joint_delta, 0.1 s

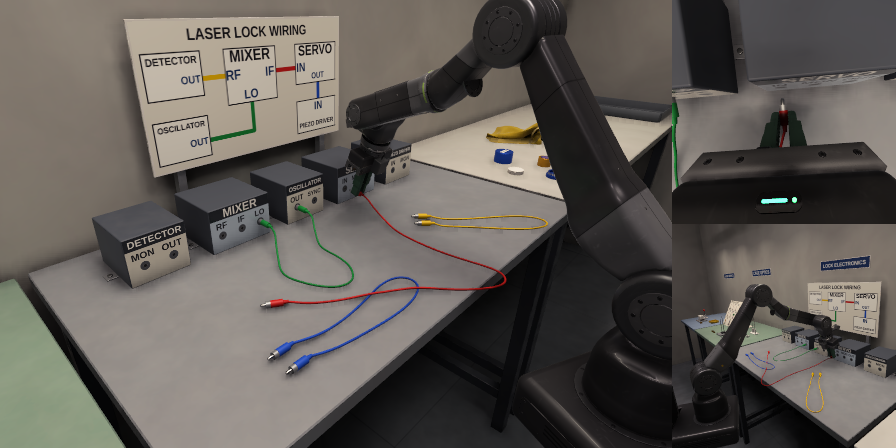R joints -18 48 62 2 50 -7, 728 161 49, 31 13 -94, 41 -91 0, 12. Torso joints 382. Base. Camera -213 598 462, 83 -33 -44, -37 -93 0

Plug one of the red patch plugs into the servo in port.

R501507486507503496488 B500500500
